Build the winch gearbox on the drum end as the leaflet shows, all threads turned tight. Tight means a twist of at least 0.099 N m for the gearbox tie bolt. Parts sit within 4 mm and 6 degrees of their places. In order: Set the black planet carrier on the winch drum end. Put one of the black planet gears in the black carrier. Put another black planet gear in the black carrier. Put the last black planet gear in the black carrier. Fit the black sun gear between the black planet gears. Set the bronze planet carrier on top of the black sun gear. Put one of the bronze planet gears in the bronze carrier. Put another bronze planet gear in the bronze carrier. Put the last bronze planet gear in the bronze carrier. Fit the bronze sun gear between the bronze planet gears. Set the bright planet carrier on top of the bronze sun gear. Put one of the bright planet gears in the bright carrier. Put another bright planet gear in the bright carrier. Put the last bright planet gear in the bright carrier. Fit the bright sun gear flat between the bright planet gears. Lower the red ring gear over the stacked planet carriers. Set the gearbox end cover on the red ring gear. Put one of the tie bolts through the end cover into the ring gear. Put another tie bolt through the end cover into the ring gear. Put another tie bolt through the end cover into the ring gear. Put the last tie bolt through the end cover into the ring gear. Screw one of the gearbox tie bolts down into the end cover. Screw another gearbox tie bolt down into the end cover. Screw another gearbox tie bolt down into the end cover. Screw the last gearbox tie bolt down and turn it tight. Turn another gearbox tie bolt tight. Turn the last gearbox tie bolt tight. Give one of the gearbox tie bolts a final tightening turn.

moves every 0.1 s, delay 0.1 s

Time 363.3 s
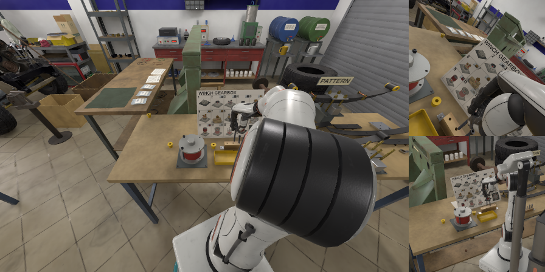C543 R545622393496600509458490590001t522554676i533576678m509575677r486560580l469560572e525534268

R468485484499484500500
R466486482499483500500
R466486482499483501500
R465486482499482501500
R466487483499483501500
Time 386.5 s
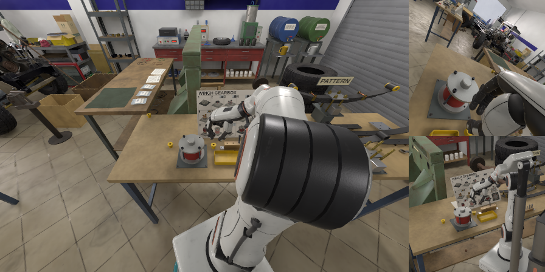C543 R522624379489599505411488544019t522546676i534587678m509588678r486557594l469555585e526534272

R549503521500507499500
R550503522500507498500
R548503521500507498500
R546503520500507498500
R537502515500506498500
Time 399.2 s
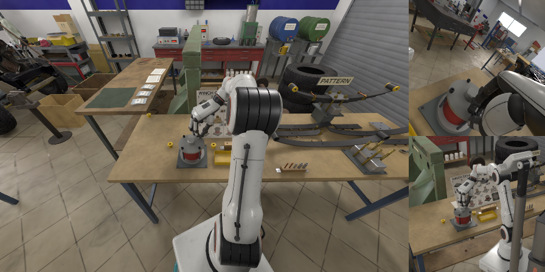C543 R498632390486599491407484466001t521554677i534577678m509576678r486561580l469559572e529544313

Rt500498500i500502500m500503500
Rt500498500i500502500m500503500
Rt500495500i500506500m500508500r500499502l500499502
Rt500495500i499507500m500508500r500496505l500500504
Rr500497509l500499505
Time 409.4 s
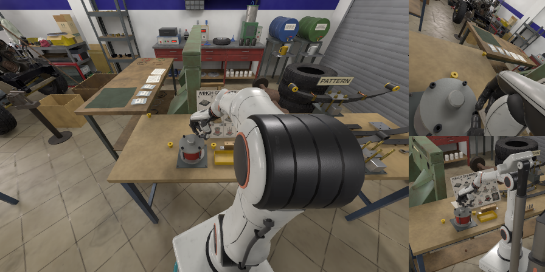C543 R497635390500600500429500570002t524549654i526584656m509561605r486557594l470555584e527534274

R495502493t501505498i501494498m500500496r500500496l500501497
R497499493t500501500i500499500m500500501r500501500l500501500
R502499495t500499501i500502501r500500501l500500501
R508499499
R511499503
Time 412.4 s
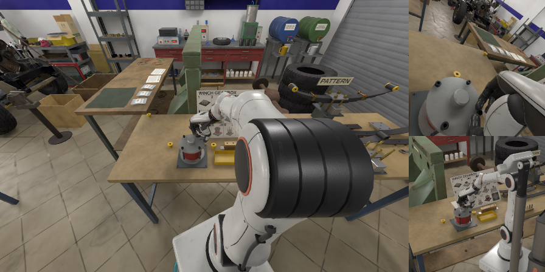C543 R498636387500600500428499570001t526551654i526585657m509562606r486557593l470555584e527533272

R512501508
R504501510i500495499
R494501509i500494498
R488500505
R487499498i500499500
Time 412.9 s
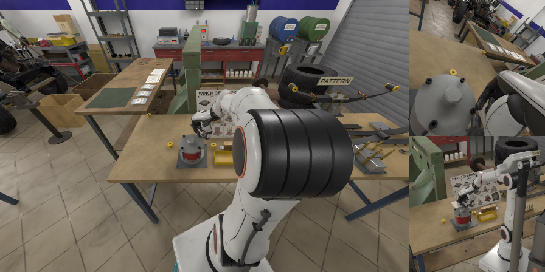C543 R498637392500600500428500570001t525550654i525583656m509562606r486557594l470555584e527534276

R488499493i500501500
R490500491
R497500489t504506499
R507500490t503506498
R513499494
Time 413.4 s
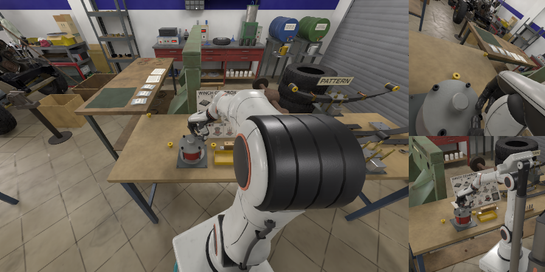C543 R495637388500600500428500570001t525550655i526583656m509562606r486557594l470555584e527533274

R514499501t499500500
R513500506i500499500
R512500509
R504501510t500499500i500494499
R493501509t500499500
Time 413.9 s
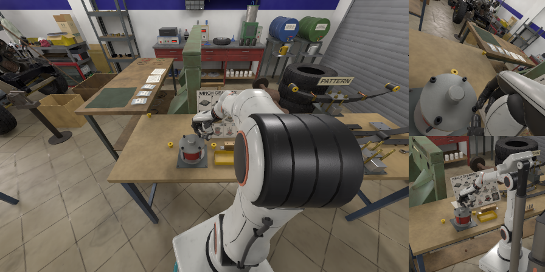C543 R501636390500600500428500570002t524551655i525586658m509562606r486557593l470555584e527534274

R488500504
R487499498i500500499
R488499494i500501500
R490500491t502503499
R498500489t503506498
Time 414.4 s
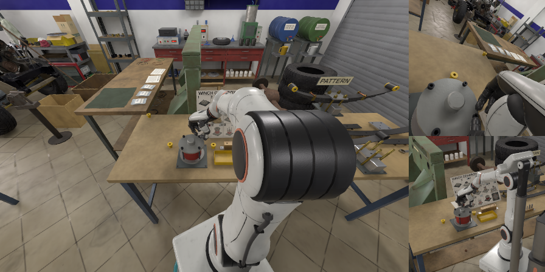C543 R496637391500600500428500570006t522545656i526583656m509562606r486557594l470555584e526534276

R507500490t503507498
R513500495
R513499501t500500501
R512500505t499498501
R512500508i500497499
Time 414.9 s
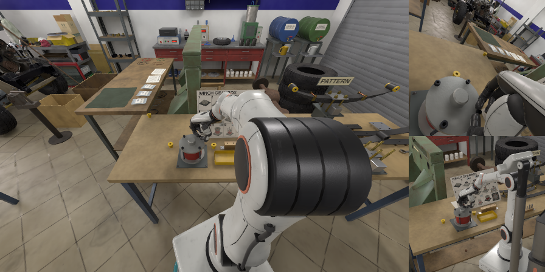C543 R499636388500600500428499570002t525551655i525587658m509562606r486557594l470555584e527533272

R504501510i500495498
R493501509i501494498
R488500505
R488499498i500499500
R489499493i499501500
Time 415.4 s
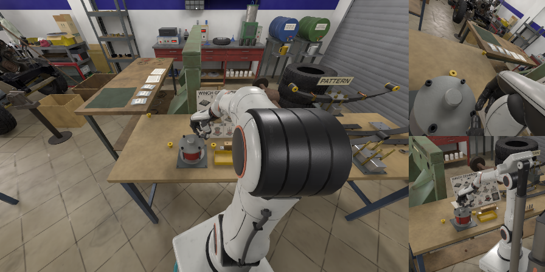C543 R497637392500600500428500570003t523548655i526582656m509562606r486557594l470555584e526534277

R489500491
R497500490t503506498i500501500
R507499490
R513499494t501504498
R513499501t500500499
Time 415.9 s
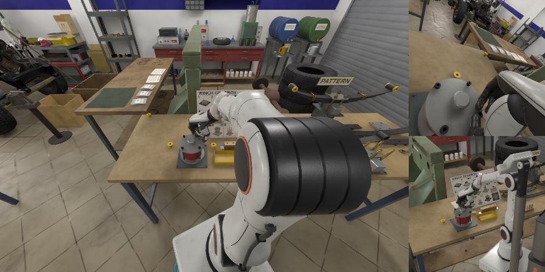C543 R497637387500600500429500570001t525551654i526584657m509562606r486557593l470555584e527533272

R513500506t500499500
R513501507i500495499
Ri500494498
R504501500i501494498
Ri501494498
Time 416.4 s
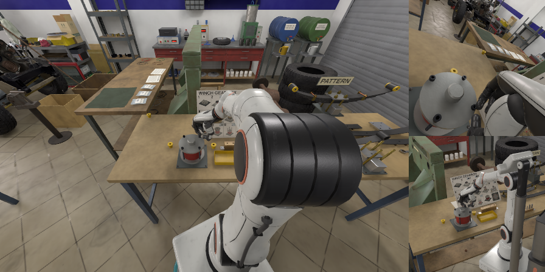C543 R501637390500600500429500570002t525550654i525586658m509562606r486557594l470555584e527534274

Ri501494498
hold
R498500500i501495498
R492500505i501495498
R488500506i501495498
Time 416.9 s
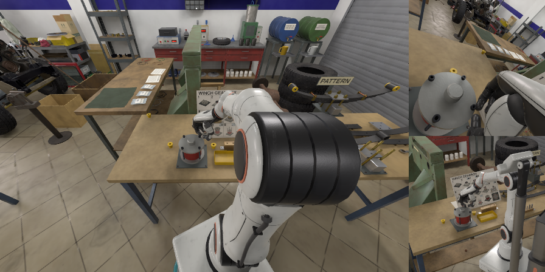C543 R501637391500600500429500570001t525550654i526583657m509562606r486557593l470555584e527534275

R487499502
R488499497i500502500
R488499493t501502500i499504501
R491500491
R501501490t502506499
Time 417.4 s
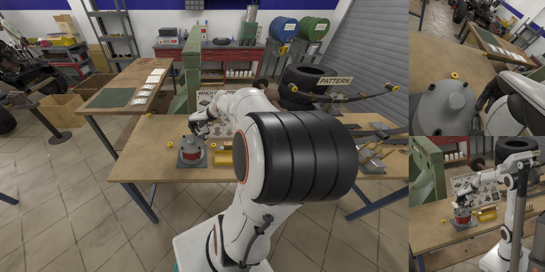C543 R495636390500600500428500570005t523545656i526582656m509562606r486557594l470555584e526534275

R510500491
R514499496
R513499503t500499500
R513501507
R509501508i501495498
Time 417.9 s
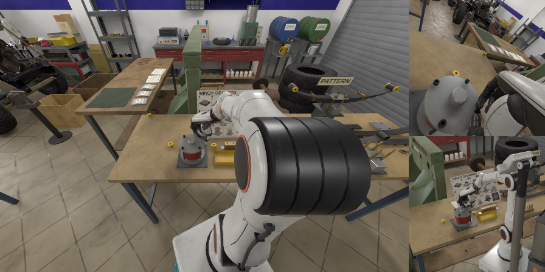C543 R499636388500600500428499570003t525551655i525588658m509562606r486557594l470555584e527533272

R500501509i501494498
R491500508i501494498
R487500503i500498499
R487499497i500501500
R489499493
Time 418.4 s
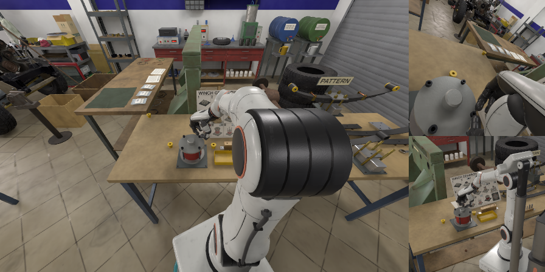C543 R497637392500600500428500570003t523547655i526582656m509562606r486557594l470555584e526534277

R492500490
R501501489t503506499
R509500491t502506498
R513499496t500502499
R513499502t499499500
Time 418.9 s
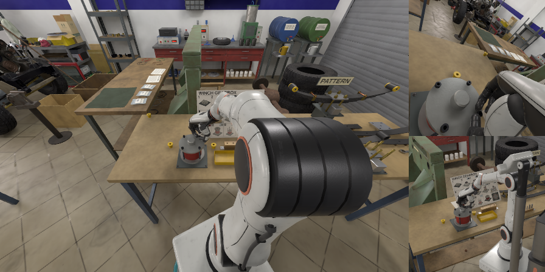C543 R497637387500600500429500570001t525551654i526584657m509562606r486557593l470555584e527533272

R514500507
R509501509i500495499
R499501510i500494498
R491501508i500494498
R488500502i500498499
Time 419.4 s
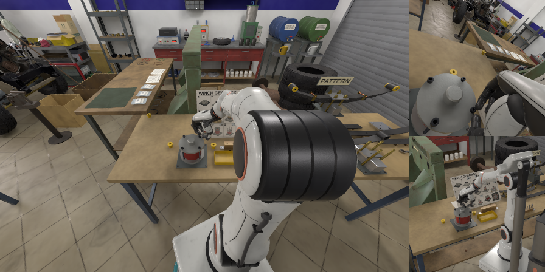C543 R499637392500600500428500570001t524550655i525583656m509562606r486557594l470555584e527534276

R488499496i500501500
R488499493
R492500491t503504499
R501500489t504506499
R509500491t503506498
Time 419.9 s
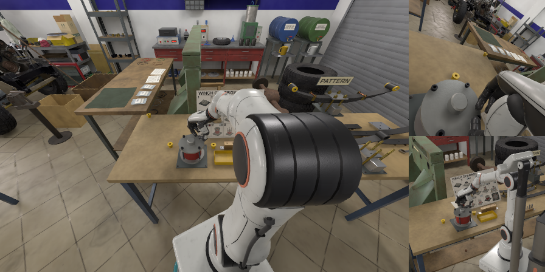C543 R495637389500600500428500570003t524548655i526583656m509562606r486557594l470555584e526534274

R513500497t501502499
R513500503t500499500
R514500507t499498501
R509500508i500495499
R499501509i500494499
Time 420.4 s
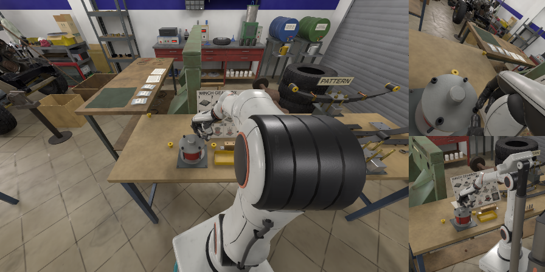C543 R500636389500600500428500570003t525550655i525587657m509562606r486557593l470555584e527534273

R491500508i500495499
R487499503i500498499
R488499496i500501500
R489500492
R492500491t502504498
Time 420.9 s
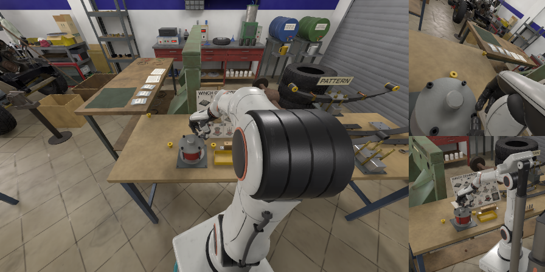C543 R496637391500600500428500570005t522546656i526583656m509562606r486557594l470555584e526534276

R501500490t503506498
R509500491t502506498
R513500496t501502499
R513499502t500499500
R514500507
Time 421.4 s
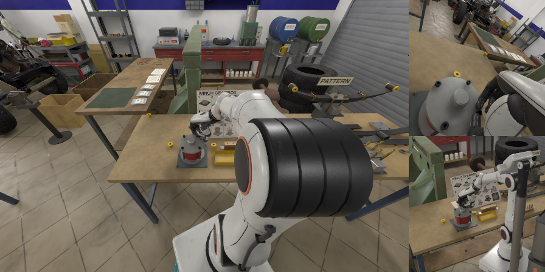C543 R498637388500600500428499570002t525551654i525587658m509562606r486557593l470555584e527533272

R509501508t499499501i500495498
R499501509i500494498
R491500508i501495498
R488500503i500498499
R488500497i500501500
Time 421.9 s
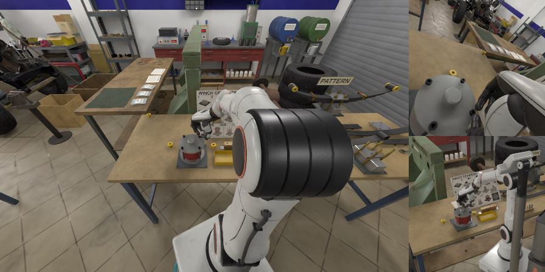C543 R498637392500600500428500570001t524549655i526582656m509562606r486557594l470555584e527534277

R488499493
R491500490t503504499
R501500489t504506498
R510500491
R513499496
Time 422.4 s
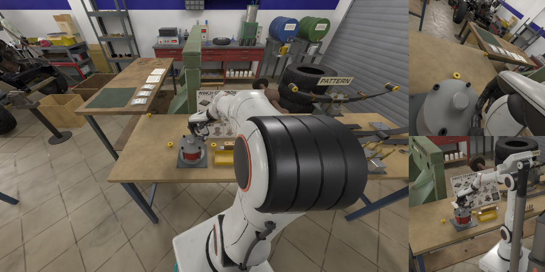C543 R495637388500600500428500570002t525550655i526584656m509562606r486557594l470555584e527533273

R512500502t500499500
R514500507t499499500i500497499
R509501509
R499501510i500494498
R491501508i501495499
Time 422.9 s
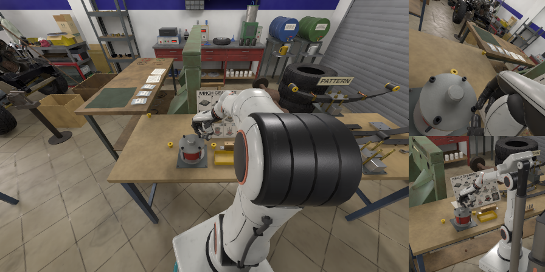C543 R500637390500600500428500570002t525550654i525585657m509562606r486557593l470555584e527534274

R488499502i500498500
R488499496i500501500
R488499493t501502500
R492500491
R501500489t503506499
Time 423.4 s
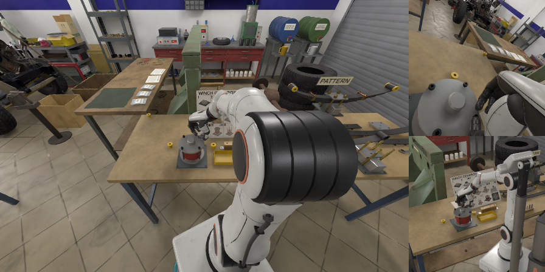C543 R495637390500600500428500570006t522545656i526583656m509562606r486557594l470555584e526534276

R509500491t503506498
R513500496t501502499
R513500503t500499500
R514500507
R512500506i500495499
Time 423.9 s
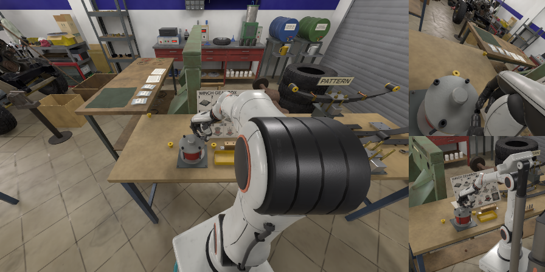C543 R499636388500600500428500570003t525551654i525588658m509562606r486557594l470555584e527533272

Ri500494499
R503501500t499500500
Ri501494498
hold
Ri501495498
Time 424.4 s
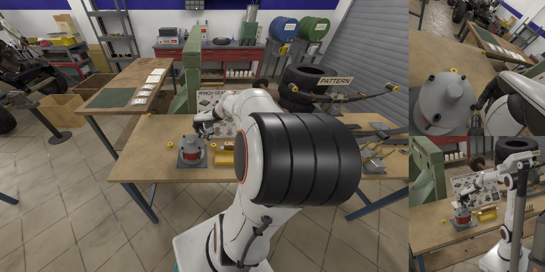C543 R501637390500600500429500570002t524550655i525584658m509562606r486557594l470555584e527534274

R496500502i501496498
R490500507
R486500505i500498498
R487500499i499501500
R488499494i499502501
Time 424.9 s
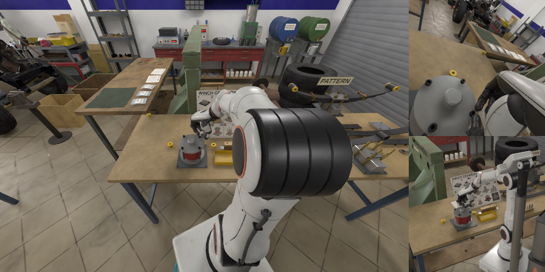C543 R497637392500600500428501570001t523548655i526581655m509562606r486557594l470555584e527534277

R489500492t503503499i500503501
R495501490i500502501
R505501489t504506498
R511499493
R513499499t499500500
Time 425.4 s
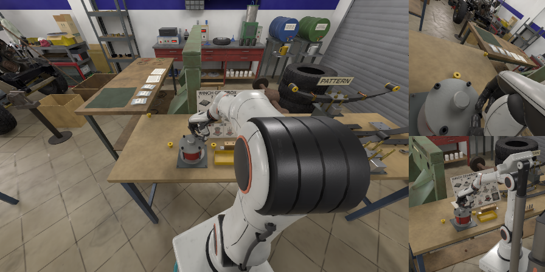C543 R496637387500600500428500570001t526551654i526584657m509562606r486557593l470555584e527533273

R513500505
R514501508
R506501509i500495498
R496502509i500494498
R489500506
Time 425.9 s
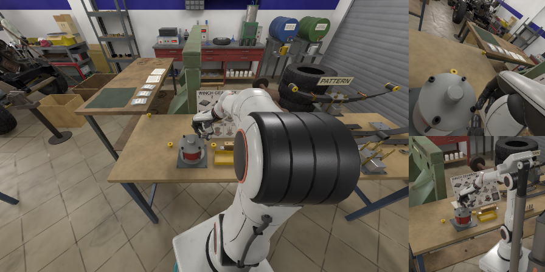C543 R500636390500600500428500570002t524550654i525585657m509562606r486557593l470555584e527534275

R487499500i500499500
R488499495i500501500
R488500492
R494501491t504505499
R502501492t504506499
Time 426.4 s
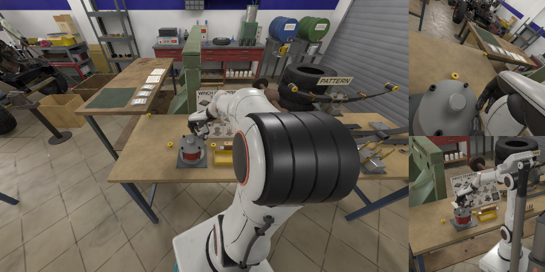C543 R494636390500600500428500570005t522546655i526583656m509562606r486557594l470555584e526534275

R507501497t504505499
R509500503t500501499
R507500505t499499500
hold
hold
